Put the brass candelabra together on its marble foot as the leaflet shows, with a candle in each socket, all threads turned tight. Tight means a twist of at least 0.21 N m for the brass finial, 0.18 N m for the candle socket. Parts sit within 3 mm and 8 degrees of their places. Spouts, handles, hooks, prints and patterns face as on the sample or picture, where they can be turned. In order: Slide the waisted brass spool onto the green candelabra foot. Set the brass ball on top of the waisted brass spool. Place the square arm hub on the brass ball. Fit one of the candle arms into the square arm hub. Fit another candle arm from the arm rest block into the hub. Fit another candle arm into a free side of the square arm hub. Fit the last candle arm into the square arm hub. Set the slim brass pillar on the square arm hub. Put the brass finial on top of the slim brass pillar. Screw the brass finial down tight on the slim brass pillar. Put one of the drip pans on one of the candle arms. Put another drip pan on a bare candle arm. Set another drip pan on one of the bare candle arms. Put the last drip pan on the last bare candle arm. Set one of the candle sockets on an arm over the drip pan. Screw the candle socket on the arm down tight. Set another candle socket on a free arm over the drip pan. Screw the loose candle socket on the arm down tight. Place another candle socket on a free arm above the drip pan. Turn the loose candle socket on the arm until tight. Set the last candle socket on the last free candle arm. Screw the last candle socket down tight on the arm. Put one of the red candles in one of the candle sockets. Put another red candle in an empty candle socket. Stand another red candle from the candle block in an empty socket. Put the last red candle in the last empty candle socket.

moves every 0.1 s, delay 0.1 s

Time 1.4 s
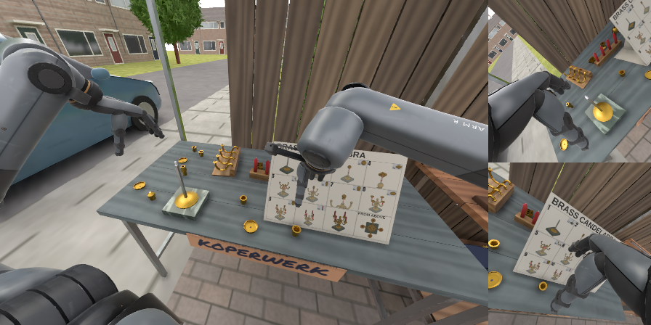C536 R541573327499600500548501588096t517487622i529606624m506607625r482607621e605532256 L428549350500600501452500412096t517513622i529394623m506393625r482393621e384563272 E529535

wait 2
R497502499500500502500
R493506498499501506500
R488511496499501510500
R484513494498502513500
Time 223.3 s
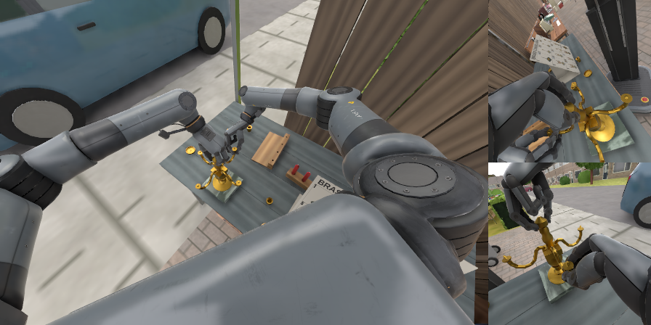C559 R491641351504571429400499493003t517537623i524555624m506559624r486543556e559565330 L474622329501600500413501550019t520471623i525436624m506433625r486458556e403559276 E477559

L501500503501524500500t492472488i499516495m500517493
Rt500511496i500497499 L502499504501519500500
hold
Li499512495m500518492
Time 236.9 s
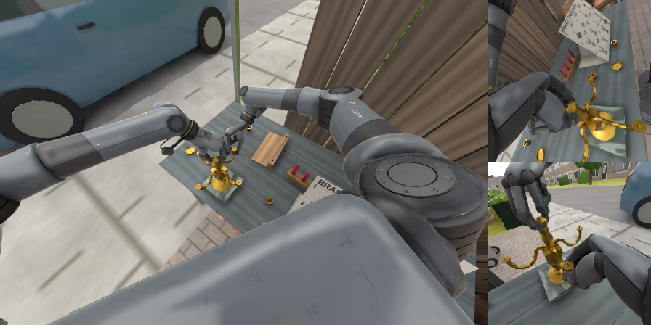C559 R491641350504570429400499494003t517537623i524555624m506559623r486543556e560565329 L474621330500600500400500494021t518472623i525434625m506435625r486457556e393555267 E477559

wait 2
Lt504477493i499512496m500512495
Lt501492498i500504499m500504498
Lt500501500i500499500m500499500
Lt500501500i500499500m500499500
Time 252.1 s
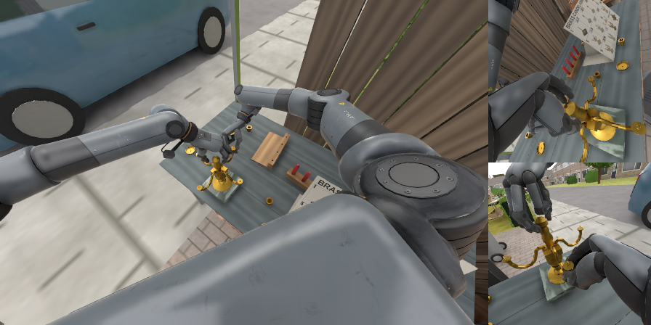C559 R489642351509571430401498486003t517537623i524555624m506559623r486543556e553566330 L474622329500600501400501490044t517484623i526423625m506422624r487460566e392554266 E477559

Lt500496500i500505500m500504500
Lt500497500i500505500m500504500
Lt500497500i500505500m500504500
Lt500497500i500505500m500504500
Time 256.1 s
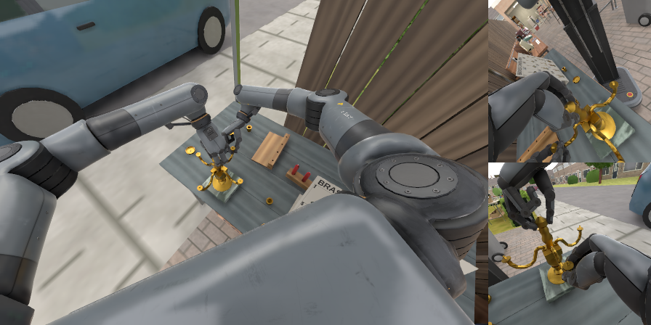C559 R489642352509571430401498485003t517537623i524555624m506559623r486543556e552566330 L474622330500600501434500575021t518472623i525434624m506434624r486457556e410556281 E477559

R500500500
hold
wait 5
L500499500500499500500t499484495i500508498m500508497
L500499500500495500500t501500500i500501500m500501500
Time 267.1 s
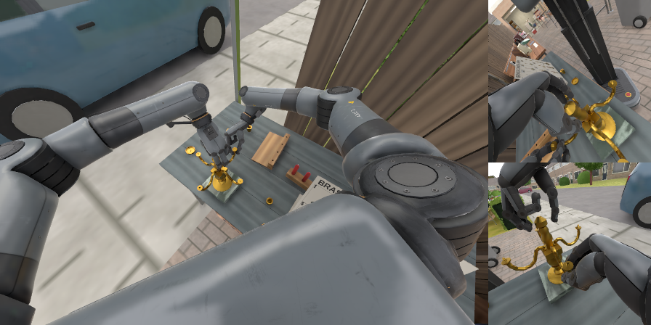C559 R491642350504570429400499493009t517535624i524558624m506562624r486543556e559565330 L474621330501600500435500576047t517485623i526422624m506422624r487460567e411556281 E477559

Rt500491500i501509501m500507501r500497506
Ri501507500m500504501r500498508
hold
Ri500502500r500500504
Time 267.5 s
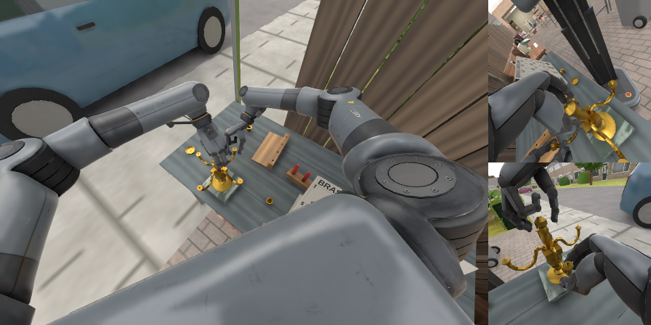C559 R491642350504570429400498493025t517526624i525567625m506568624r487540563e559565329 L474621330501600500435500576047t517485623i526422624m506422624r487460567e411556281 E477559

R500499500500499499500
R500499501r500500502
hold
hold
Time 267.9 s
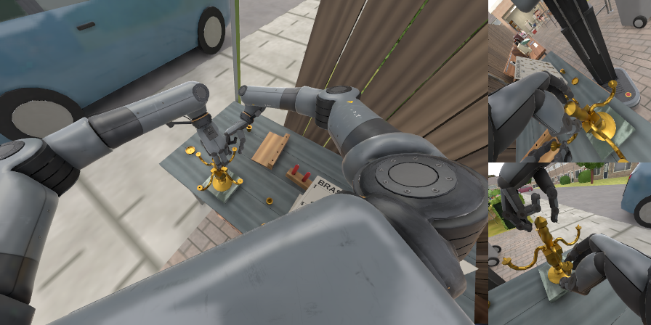C559 R491641351505570429400499493026t517525624i525568625m506568624r487540566e559564330 L474621330501600500435500576047t517485623i526422624m506422624r487460567e411556281 E477559

hold
Rt500503500i500497500m500497500
Rt500506500i500495500m500495500
Ri499495500m500495500
Rt500505500i499494500m500495500
Rt500505500i499494500m500495500
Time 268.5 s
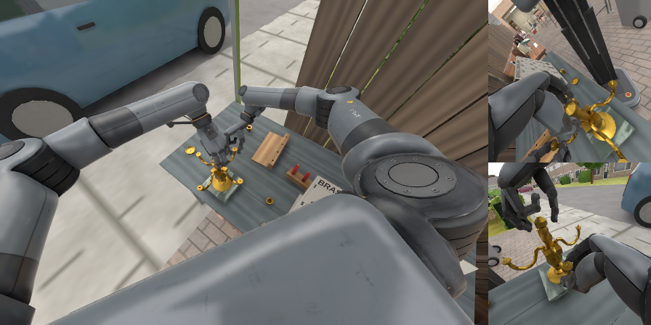C559 R491641351505570429400499493018t517530624i525564625m506564625r487540567e558565330 L474621330501600500435500576047t517485623i526422624m506422624r487460567e411556281 E477559

Rt500504500i499494500m500495500
Rt500505500i499494500m500495500
Rt500505500i499494500m500499500
Rt500501499i500497499m500499499
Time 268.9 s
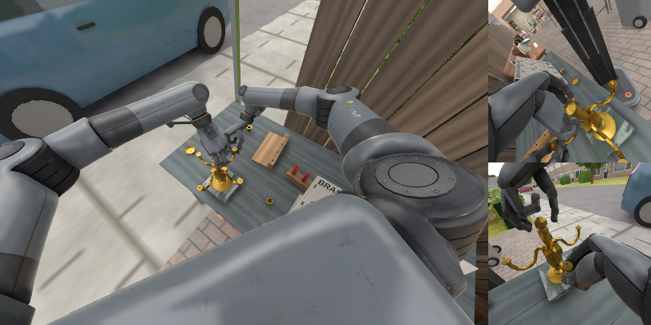C559 R491641351505570429400499493007t517534624i524557625m506559625r487540567e558565330 L474621330501600500435500576047t517485623i526422624m506422624r487460567e411556281 E477559

Rt501506498i500497498m500497498r500500499
Rt501511496i500495497m500494497r500500497
Rt501514496i500494498m500493498
Rt501509497i500497499m500495498r500500497
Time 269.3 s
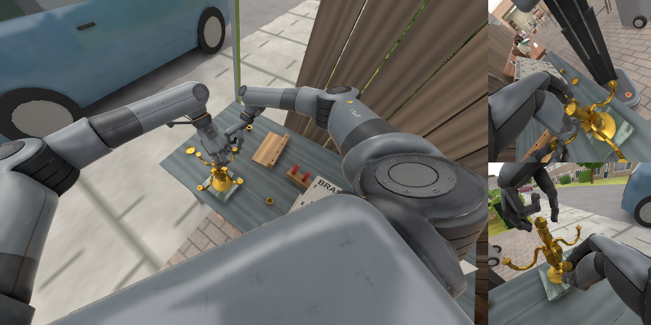C559 R491641351505570429400499492005t517535624i524555624m506558624r487540566e558565330 L474621330501600500435500576047t517485623i526422624m506422624r487460567e411556281 E477559

Rr500500497
Rr500500497
Rr500500497
hold
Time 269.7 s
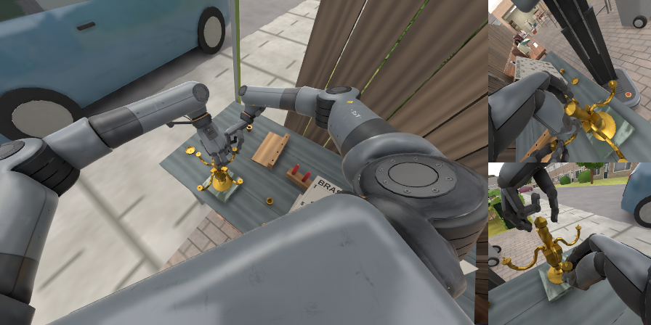C559 R491641351505570429400499493005t517536623i524555624m506558624r487540562e559565330 L474621330501600500435500576047t517485623i526422624m506422624r487460567e411556281 E477559

Rr500501497
R502500499500503500500
R504500497500505500500
Rr500501498
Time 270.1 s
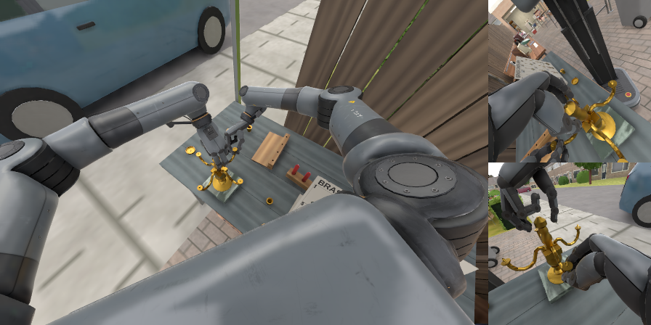C559 R491641350503570429400499495004t517536623i524555624m506558624r487541558e560564330 L474621330501600500435500576047t517485623i526422624m506422624r487460567e411556281 E477559

Rt501510497i500496499
Rt500508497r500501499
hold
Lt500497500i500502500m500502500
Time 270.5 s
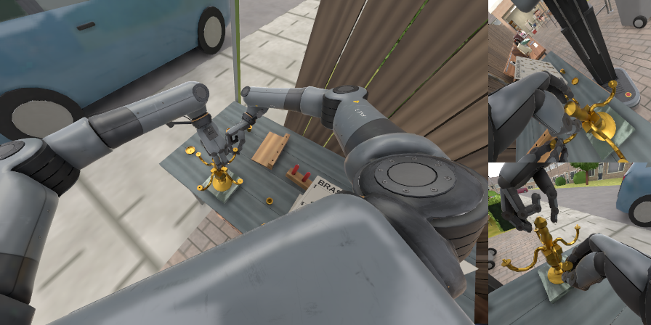C559 R492641350502570429400499497004t517536623i524555624m506558624r486542556e562564329 L474621330501600500435500576047t517485623i526422624m506422624r487460567e411556281 E477559

Ri500497499 Lt500495500i500504500m500505500
Li500504500
Lt500496500i500504500m500505500
Lt500497500i500504500m500505500
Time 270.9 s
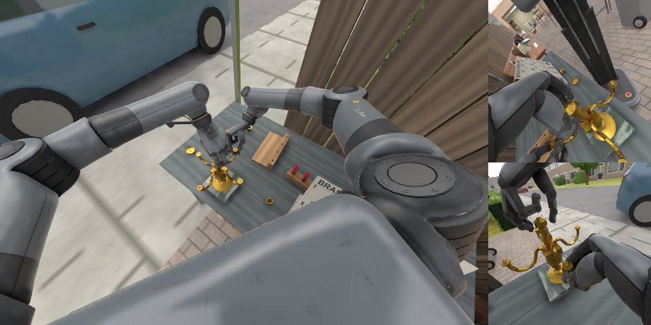C559 R491641350502570429400499497005t517536623i524555624m506558624r486543556e562564329 L474621330501600500435500576038t517480623i526425624m506427624r487460567e411556281 E477559

Lt500497500i500504500m500505500
Lt500497500i500504500m500505500
Lt500497500i500504500m500505500
R501500500 Lt500497500i500504500m500499500
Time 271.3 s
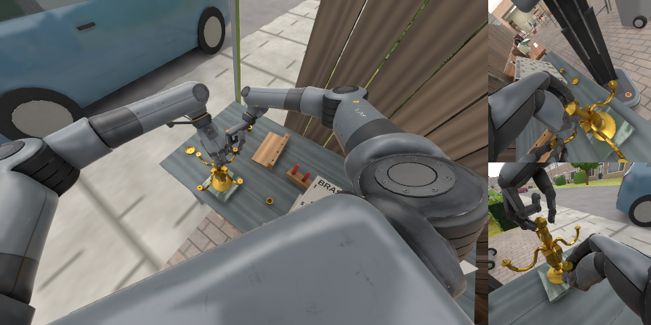C559 R491641350502570429400499497005t517536623i524555624m506558624r486543556e562564329 L474621330501600500435500576030t517477623i526430624m506432625r487460567e411556281 E477559

Lt500496500i500504500m500499500
Li500504500
Rt501510497i500496498 Lt500496500i500499500
Rt501511497i500495498m500494498 Lt500495499i500503499m500503499
Rt501512496m500493497 Lt501483495i499509497m500509497r500500498
Lt503473490i499516495m500515494r500500497
Lt502478493i499512497m500511496
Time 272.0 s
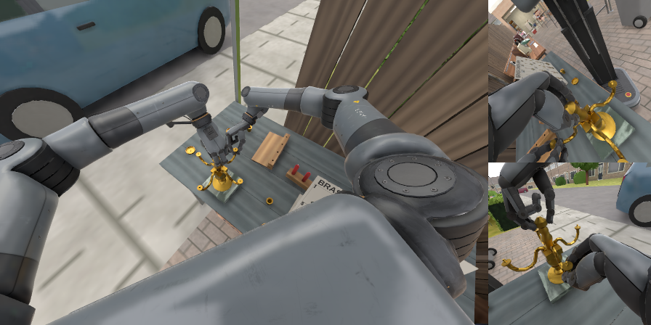C559 R492641350502570429400499497004t517536623i524555624m506558624r486543556e562564329 L474621330501600500435500576024t517472623i525433624m506432624r487460566e411556281 E477559

Lt502481494r500500497
Lr500500497
Li499511497m500510497r500500497
hold
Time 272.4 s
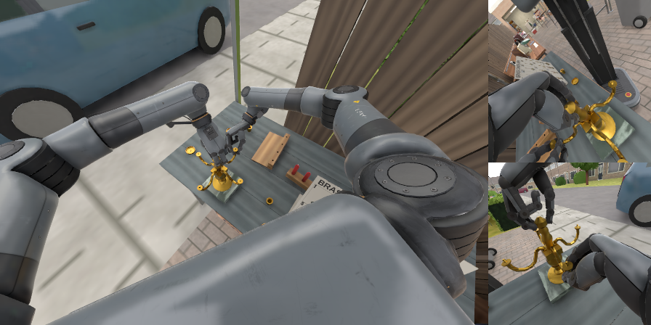C559 R492641350502570429400499497004t517536623i524555624m506558624r486543556e562564329 L474621330501600500435500576022t517472623i525433624m506433624r487460562e411556282 E477559

Lr500500497
L500500500500499500500
L500500500500489500500
L500500500500477500500r500499498
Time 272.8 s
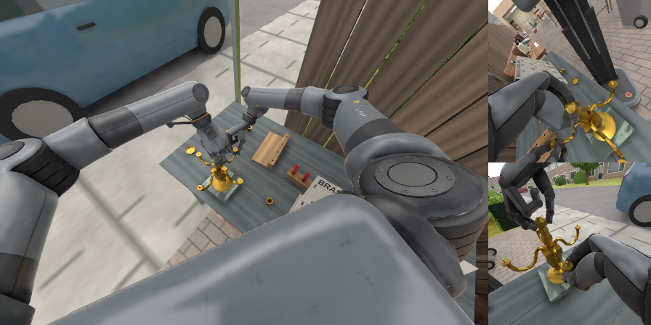C559 R492641350502570429400499497004t517536623i524555624m506558624r486543556e562564329 L474621330501600500433500574022t517472623i525434624m506433624r487460559e411556281 E477559

L500500500501469500500t503479493i499511497m500510496e475496484
L501500500501465500500t506476492i499512497m500512495r500499499
Rt500508498i500497499m500495498 L501500501500466500500t509473490i499513496m500515494r500498499
L501500501500470500500t511472489i499514495m500516493
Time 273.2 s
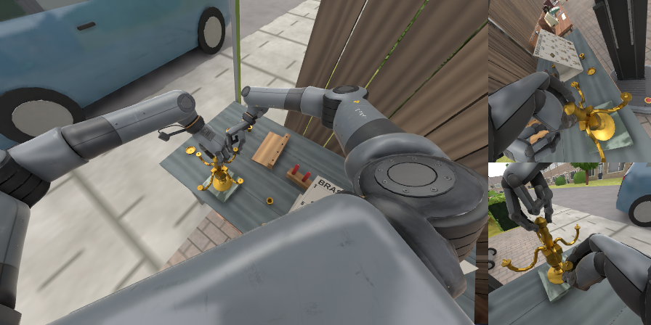C559 R492641350502570429400499497004t517536623i524555624m506558624r486543556e563564329 L474621330500600501407500537022t511471622i525435624m506432624r487459557e402555275 E477559

L501499501500482500500t513472489
Lm500515494
Lt515471489
hold
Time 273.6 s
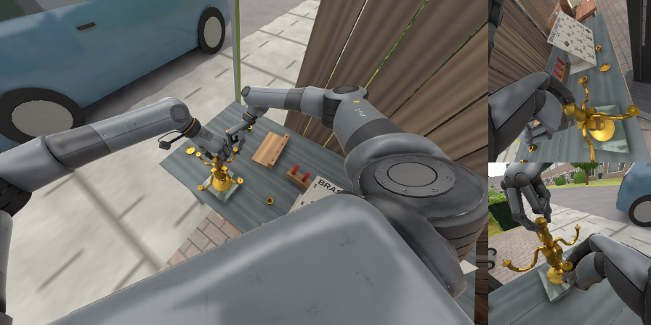C559 R492641350502570429400499497004t517536623i524555624m506558624r486543556e563564329 L474621329500600500402500518021t510471622i525436624m506432624r486457556e397555271 E477559

L500499502501496500500
L500500502501482500500
L500500502500468500500t516471489
L499500501500461501500
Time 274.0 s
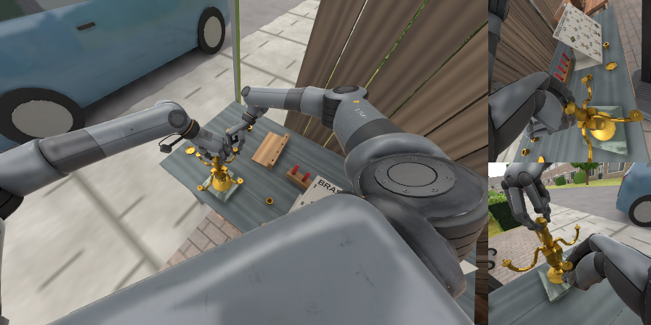C559 R492641350502570429400499497004t517536623i524555624m506559624r486543556e562564329 L474621329500600501400500502021t511471622i525435624m506433624r486457556e394554269 E477559

Rt501510497i500495499m500493498 L499500500500462500500
Rt501511496i500495498m500493497 L500500499500476500500e491493490
Rt501512496i500494498m500492497 L500500499500491500500
L501500498500498500500i498518495m500512495
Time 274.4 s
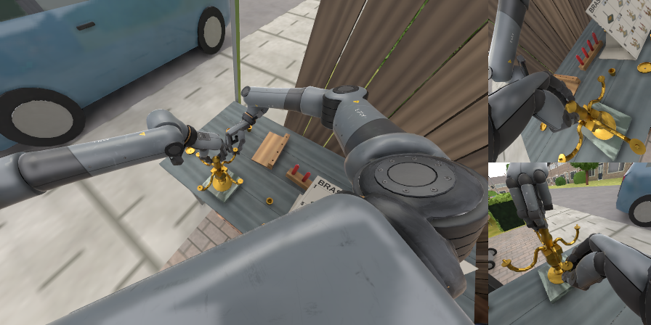C559 R492641350502570429400499497004t517536623i524555624m506559625r486543556e562564329 L474621330500600500408500461021t519471623i525432624m506435624r486457556e389551263 E477559

hold
hold
Lt504479493i499514496m500508497
Lt501493498i499505499m500503499
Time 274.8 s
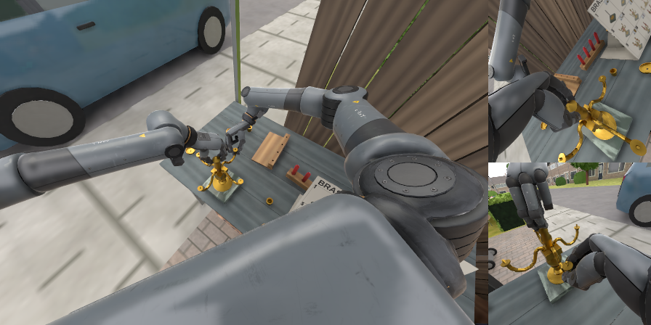C559 R492642350502570429400499497004t517536623i524555624m506559625r486543556e562564329 L474621330500600501408501460021t521471623i525432625m506436624r486457556e389551262 E477559

Lt500501500i500499500m500499500
Lt500501500i500499500
Lt500501500i500498500m500498500
Lt501502500i500498500m500498500
L500501499t500507500i500495500m500494500r500501502
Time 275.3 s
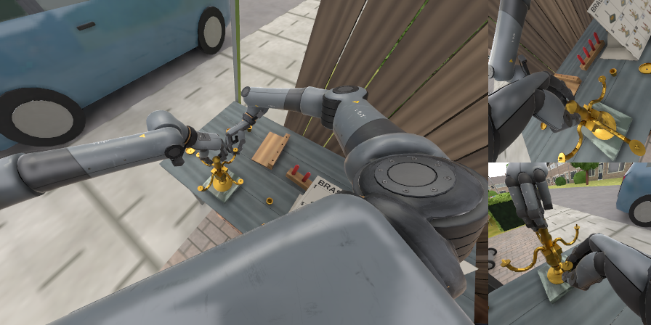C559 R492642350502570429400499497004t517536623i524555624m506559625r486543556e562564329 L474621330500600501408500460026t520473623i526429625m506433624r486457556e389551263 E477559

Rt501510497i500496499m500493497 Lt498511500i501490499m500488499r500501505
Rt500508498i500497499m500494498 Li501493500m500488500r500503506
Lt497506500i500497500m500494500r500502506
Lr500501505
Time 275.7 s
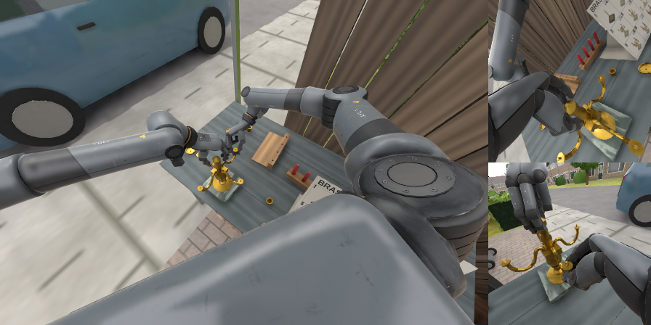C559 R492642350502570429400499497004t517536623i524555625m506558625r486543556e562564329 L474622329500600500408500460046t519483623i527421625m506421624r487460562e389551263 E477559

Lm500501500r500500504
hold
hold
R502500499500502500500
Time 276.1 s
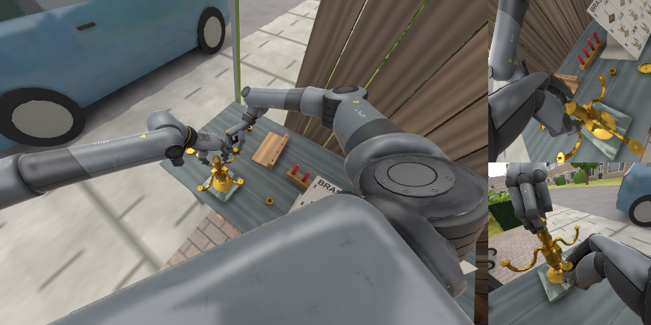C559 R492642350502570429400499497004t517536624i524555624m506558625r486543556e562564329 L474622330500600500408500460048t517485623i526421625m506421624r487460566e389551263 E477559

R503500498499504500500
hold
Rt501510497i500496499m500494497
Rt501511496i500495498m500493496
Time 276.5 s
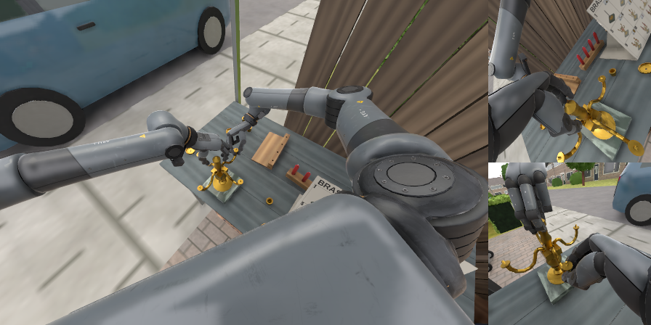C559 R492641350499570428400499501004t517536623i524556624m506558625r486543556e564564329 L474622330500600500408500460048t517485623i526421625m506421624r487460566e389551263 E477559

R500500499t501512496m500492496
hold
Rt501508498i500497500m500494498
Lt500497500i500503500m500502500
Ri500497499 Lt500495500i500505500m500505500
Li500505500
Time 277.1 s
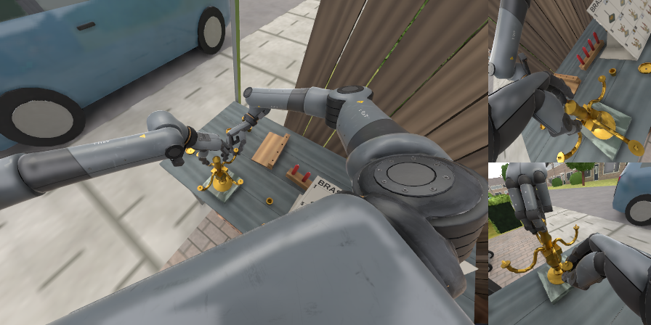C559 R492641350499570428400499501005t517536624i524556625m506558625r486543556e565564329 L474622330500600500408500460047t517485623i526422625m506422624r487460566e389551263 E477559

Lt500496500i500505500m500504500
Lt500497500i500505500m500504500
Lt500497500i500505500m500504500
Lt500497500i500505500m500504500
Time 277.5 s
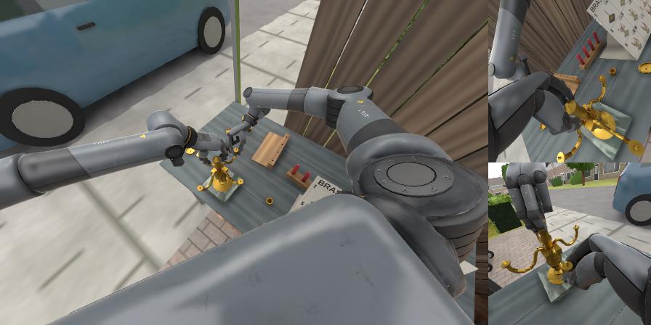C559 R492641350499570428400499500005t517536624i524555624m506558625r486543556e565564329 L474622330500600500408500460035t517480623i526428625m506427624r487460566e389551263 E477559

Lt500497500i500501500m500504500
Lt500497500i500500499m500504500
Lt500496500m500504500
Lm500499500
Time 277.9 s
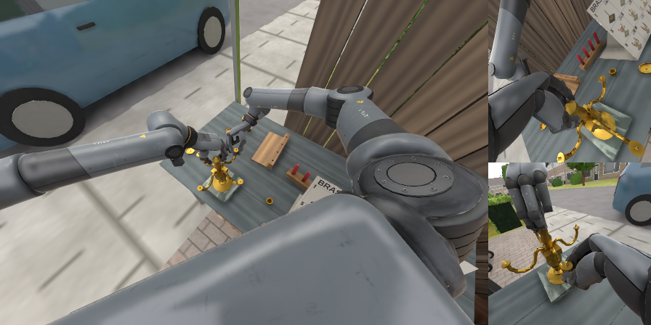C559 R492641350499570428400499500005t517536624i524555624m506558625r486543556e565564329 L474622330500600500408500460029t517476623i526429625m506432625r487460566e389551263 E477559

Lt500496500i500499500m500499500
Lt500496500
hold
Lt500496499i500502500m500503499
Lt501487496i499507499m500508497r500500498
Lt501482494i499509498m500510496r500500497
Lt502480493i499510497m500511496
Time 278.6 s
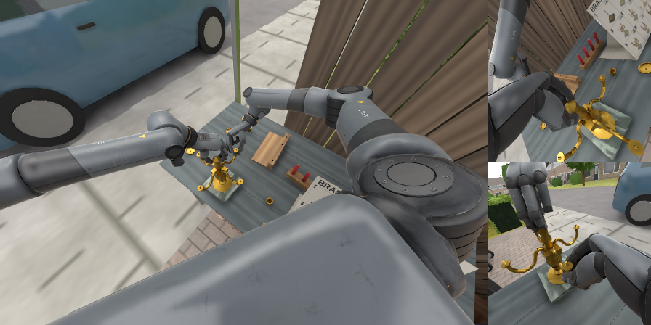C559 R492641350499570428400499500005t517536624i524555624m506558625r486543556e565564329 L474622329500600500408500460023t517470623i526430624m506432624r487460565e389551263 E477559

Li499510498r500500497
Lt502479493i499511498m500511497r500500497
hold
L500499500500502500500t502478492i499511497m500512496r500500497
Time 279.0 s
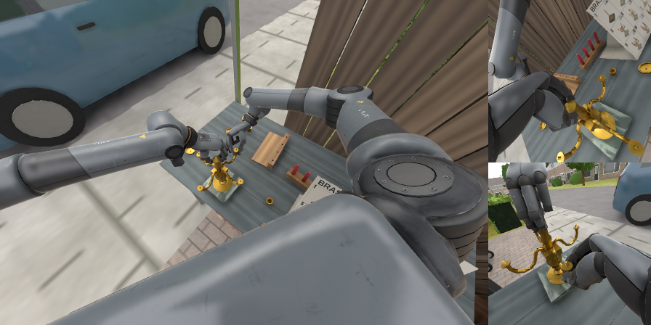C559 R492641350499570428400499501005t517536624i524555624m506558625r486543556e565564329 L474622330500600500408500460022t517470623i526430624m506433624r487460562e389551263 E477559

L500500500500513500500
L500500500500526501500t502477492i499512497r500499497
L501499499500532500500t502474490i499514496m500513494
L503499498500531499500t501472489i499516496m500514494
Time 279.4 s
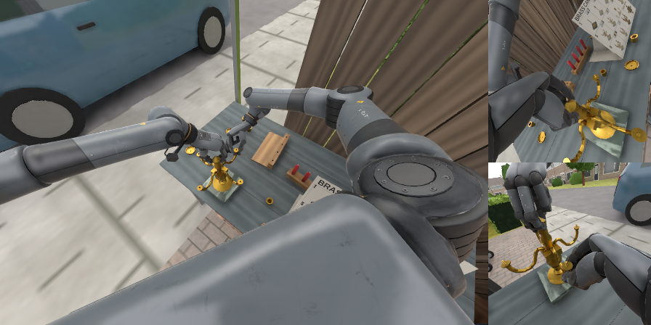C559 R492641349499570428400499500005t517536624i524555624m506558625r486543556e565564329 L474622330499600501401500484021t519470623i526430624m506434624r487459558e390551265 E477559

L503499497500521499500r500499499
Lt499472488i499515496
Lm500512495r500499499
hold
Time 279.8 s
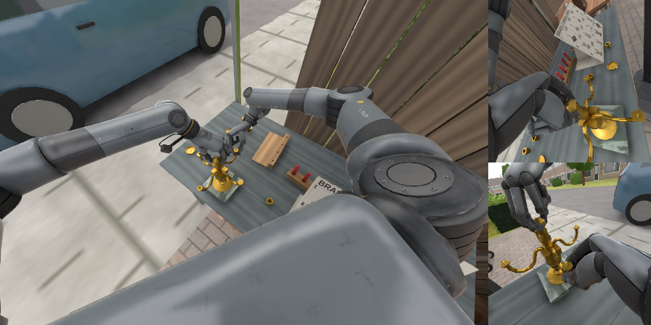C559 R492641349499570428400499500005t517536624i524555624m506558625r486543556e565564328 L474622330501600501400501507021t521470623i526430624m506435624r487458557e395553269 E477559

Lt498478492i499511497m500509496
Lt499492498i500504499m500503499
Lt500501500i500499500m500499500
Lt500501500i500499500m500499500
L501499497t500501500i500497500m500499500
Lt500500499i500497500m500498499
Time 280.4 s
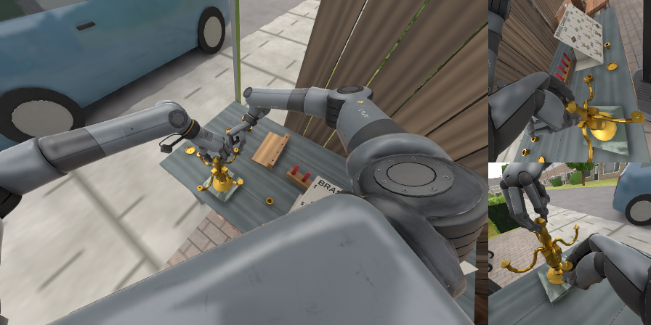C559 R492641350499570428400499501005t517536624i524555624m506558625r486543556e565564329 L475621329501600501400501508026t520474624i526429624m506433624r487458557e395553269 E477559

Lt500505499i501494500m500494499r500501502
Lt499512500i501491500m500488500r500501505
Lt497512500i501494500m500491501r500501505
Lt497507501i500498501r500501506
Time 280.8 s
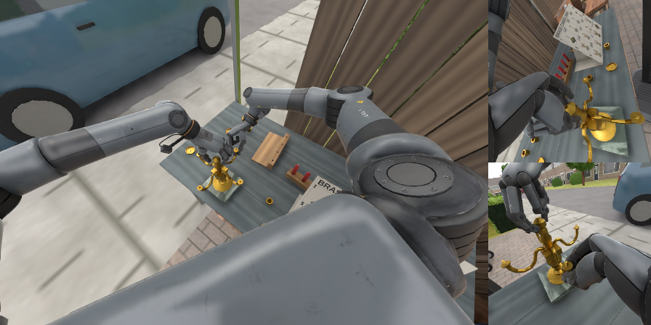C559 R492641350499570428400499501005t517536624i524555624m506558625r486543556e565564329 L475621329501600501400501508042t519481623i526421624m506424624r487459560e394553269 E477559

Lt498501500i500501500r500501505
hold
Lr500500502
hold
Lr500500501
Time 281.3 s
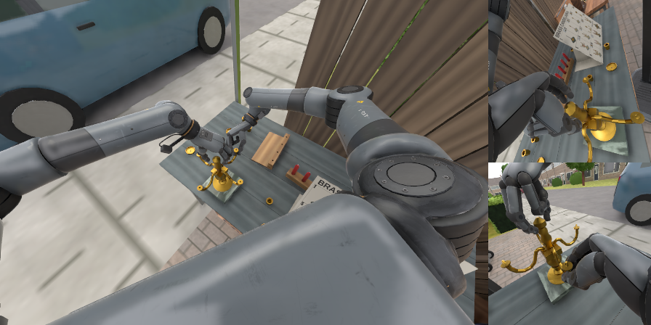C559 R492641350499570428400499501005t517536624i524555624m506558625r486543556e565564329 L475621329501600501400501508047t517485623i526422624m506422625r487460566e394553269 E477559

hold
L500500500500499501500
L500500500500498501500
hold
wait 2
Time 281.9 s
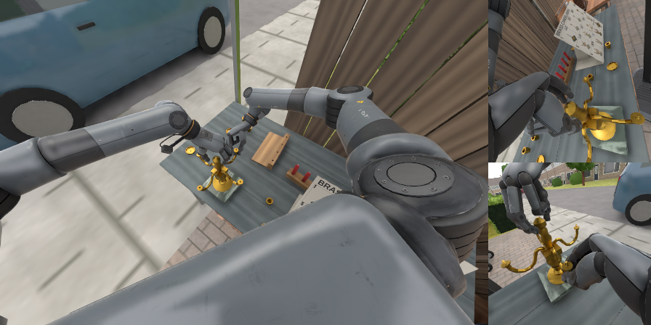C559 R492641350499570428400499501005t517536624i524555624m506558625r486543556e565564329 L475621329500600501400500506047t517485623i526422624m506422625r487460567e394553269 E477559

hold
Lt500495500i500505500m500505500
hold
Lm500505500
Lt500497500i500504500m500505500
Lt500497500i500504500m500505500
